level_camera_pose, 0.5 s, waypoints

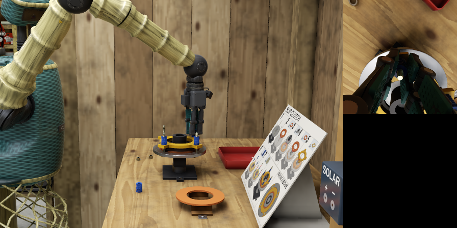R 87 362 1581, 0 100 -1, 41 -1 -91, 14. Base. Camera 512, 0 19 98, 100 -1 0
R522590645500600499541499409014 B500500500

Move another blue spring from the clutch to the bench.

R520578643500600499541499409000
